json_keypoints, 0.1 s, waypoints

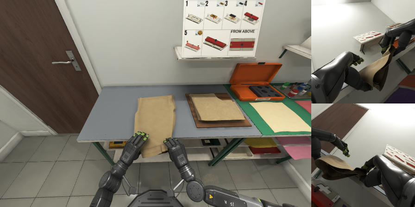R 375 -57 16, 80 38 -46, 42 20 89, 2, tips 16 40 123, 21 56 125, 4 57 125, -12 51 122, -28 52 109. L 382 59 11, 75 -51 -42, -35 24 -91, 81, tips 15 1 125, 21 -95 127, 4 -94 125, -12 -94 122, -28 -97 106. Base. Head 0 41. Camera 102 -1 584, 71 0 -70, 0 -100 0
{"right": {"points": [278.9, -102.3, 71.6, 370.7, -59.3, 6.5, 379.7, -55.0, 25.6], "thumb": [16.2, 39.6, 123.1], "index": [21.3, 55.8, 125.3], "middle": [4.1, 56.6, 124.9], "ring": [-12.4, 50.6, 121.7], "little": [-27.6, 52.4, 109.2]}, "left": {"points": [291.8, 120.6, 61.2, 364.2, 71.3, -35.1, 399.4, 47.5, 56.2], "thumb": [15.4, 1.1, 124.8], "index": [20.5, -95.2, 127.2], "middle": [3.8, -94.0, 125.4], "ring": [-12.2, -94.4, 121.7], "little": [-27.8, -97.5, 105.9]}, "base": [0.0, 0.0, 0.000], "head": [-0.001, 0.721]}

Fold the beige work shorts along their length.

{"right": {"points": [278.5, -100.4, 71.8, 371.1, -58.6, 7.1, 379.5, -54.7, 24.8], "thumb": [16.8, 54.1, 116.7], "index": [19.8, 45.0, 121.0], "middle": [3.8, 52.5, 122.4], "ring": [-12.3, 50.3, 121.3], "little": [-27.6, 52.3, 109.2]}, "left": {"points": [287.8, 118.6, 65.9, 361.8, 71.8, -29.8, 396.8, 48.7, 59.4], "thumb": [15.5, -4.8, 125.8], "index": [21.2, -98.9, 126.0], "middle": [3.7, -92.8, 125.4], "little": [-27.8, -94.7, 106.8]}, "base": [-0.2, 0.0, 0.000], "head": [0.001, 0.721]}
